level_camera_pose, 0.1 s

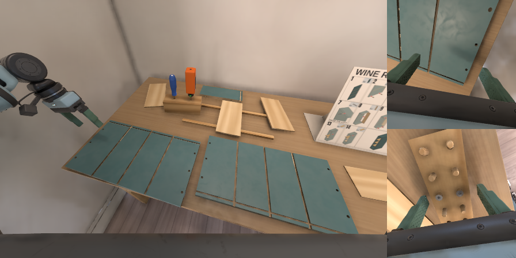R 732 445 -22, 0 100 -1, -50 0 -87, 90. L -401 362 332, 25 97 -6, -93 26 26, 110. Base. Head 0 50. Camera 476, 0 77 64, 100 0 0
R683611244500600499450500413090 L400590333525597494407526526110 B500500500 E500500

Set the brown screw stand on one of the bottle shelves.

R683613245500600500450500413090
